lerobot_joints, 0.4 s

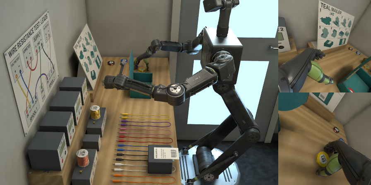R joints 12 51 -12 108 31 -75 39, 480 -387 17, -1 0 -100, 96 -29 -1, 78, tips 14 0 125, 21 93 125, 4 93 125, -13 94 122, -27 92 108. L joints 72 35 -69 64 117 -48 11, 628 85 167, -23 -75 -62, -96 29 1, 84, tips 15 3 125, 21 -96 126, 4 -96 126, -13 -97 122, -27 -97 106. Torso joints 450. Base. Camera 449 1630 1051, 2 -85 -53, -100 -2 0
{"right_j1.pos": 12.5, "right_j2.pos": 51.2, "right_j3.pos": -12.2, "right_j4.pos": 108.3, "right_j5.pos": 31.1, "right_j6.pos": -75.3, "right_j7.pos": 39.3, "right_grip.pos": 81, "right_thumb_x.pos": 14.4, "right_thumb_y.pos": 0.1, "right_thumb_z.pos": 124.7, "right_index_x.pos": 21.0, "right_index_y.pos": 93.1, "right_index_z.pos": 125.4, "right_middle_x.pos": 3.9, "right_middle_y.pos": 93.2, "right_middle_z.pos": 125.5, "right_ring_x.pos": -12.8, "right_ring_y.pos": 93.9, "right_ring_z.pos": 121.6, "right_little_x.pos": -26.7, "right_little_y.pos": 91.7, "right_little_z.pos": 108.2, "left_j1.pos": 72.1, "left_j2.pos": 34.5, "left_j3.pos": -69.3, "left_j4.pos": 63.9, "left_j5.pos": 116.7, "left_j6.pos": -47.7, "left_j7.pos": 11.0, "left_grip.pos": 87, "left_thumb_x.pos": 15.1, "left_thumb_y.pos": 2.9, "left_thumb_z.pos": 124.7, "left_index_x.pos": 21.2, "left_index_y.pos": -96.0, "left_index_z.pos": 125.8, "left_middle_x.pos": 3.9, "left_middle_y.pos": -95.8, "left_middle_z.pos": 125.6, "left_ring_x.pos": -12.6, "left_ring_y.pos": -97.1, "left_ring_z.pos": 121.8, "left_little_x.pos": -27.5, "left_little_y.pos": -96.9, "left_little_z.pos": 106.2, "t1.pos": 450.5, "forward.pos": 0.0, "left.pos": 0.0, "turn_left.pos": 0.0}

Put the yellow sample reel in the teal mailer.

{"right_j1.pos": 12.1, "right_j2.pos": 51.0, "right_j3.pos": -12.3, "right_j4.pos": 108.0, "right_j5.pos": 30.7, "right_j6.pos": -74.7, "right_j7.pos": 39.3, "right_grip.pos": 66, "right_thumb_x.pos": 15.4, "right_thumb_y.pos": 10.0, "right_thumb_z.pos": 124.8, "right_index_x.pos": 21.0, "right_index_y.pos": 81.1, "right_index_z.pos": 125.4, "right_middle_x.pos": 4.0, "right_middle_y.pos": 81.2, "right_middle_z.pos": 125.3, "right_ring_x.pos": -12.8, "right_ring_y.pos": 81.9, "right_ring_z.pos": 121.6, "right_little_x.pos": -27.7, "right_little_y.pos": 78.6, "right_little_z.pos": 109.2, "left_j1.pos": 72.1, "left_j2.pos": 34.5, "left_j3.pos": -69.3, "left_j4.pos": 63.8, "left_j5.pos": 116.8, "left_j6.pos": -47.7, "left_j7.pos": 11.0, "left_grip.pos": 87, "left_thumb_x.pos": 15.2, "left_thumb_y.pos": 2.4, "left_thumb_z.pos": 124.7, "left_index_x.pos": 21.6, "left_index_y.pos": -96.1, "left_index_z.pos": 125.5, "left_middle_x.pos": 3.9, "left_middle_y.pos": -95.7, "left_middle_z.pos": 125.5, "left_ring_x.pos": -12.5, "left_ring_y.pos": -96.5, "left_ring_z.pos": 121.5, "left_little_x.pos": -27.3, "left_little_y.pos": -96.2, "left_little_z.pos": 106.6, "t1.pos": 450.5, "forward.pos": 0.0, "left.pos": 0.1, "turn_left.pos": 0.0}
